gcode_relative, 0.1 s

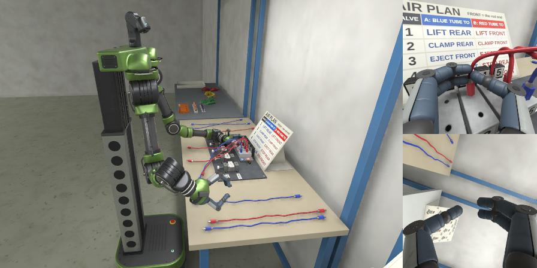R 406 -611 282, 97 18 -17, 8 42 91, 23, tips 0 -21 129, 12 20 131, -12 20 130. L 696 157 104, 94 -34 7, -34 -94 -10, 0, tips 0 9 129, 12 -6 130, -12 -10 131. Base. Camera 229 -1274 804, 10 91 -40, 99 -11 0

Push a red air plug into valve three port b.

T1 G91 G1 X0.0 Y0.0 Z0.0 A0.0 B0.0 C0.0 S23.6
T2 G91 G1 X-0.1 Y-1.0 Z-4.1
T2 M100 (thumb) 0.0 1.0 1.3
T2 M100 (index) 0.0 -1.8 0.9
T2 M100 (middle) 0.0 -0.1 1.0
